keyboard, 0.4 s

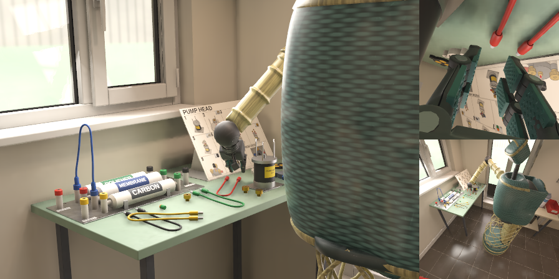R 93 464 1851, 19 65 74, -97 0 24, 32. Base. Camera 1316, 0 19 98, 100 2 0

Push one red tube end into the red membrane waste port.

> d1 f18 w10
